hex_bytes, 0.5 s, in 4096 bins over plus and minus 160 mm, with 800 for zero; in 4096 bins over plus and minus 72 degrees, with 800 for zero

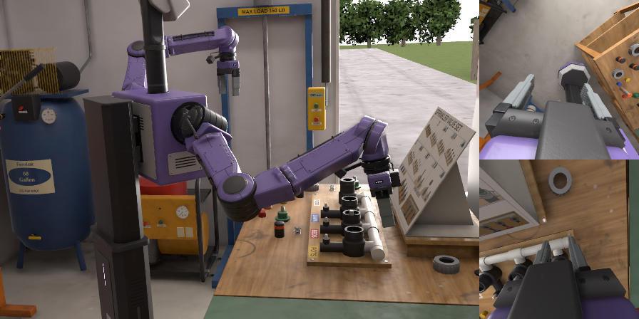R 338 447 1207, 21 98 -4, -23 1 -97, 36. L -51 225 2114, 0 100 0, 54 0 -84, 94. Base. Camera 553, -1 23 97, 100 4 0

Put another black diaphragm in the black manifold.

C9C985AD87E98EC8549CD800800800800800800000800800800
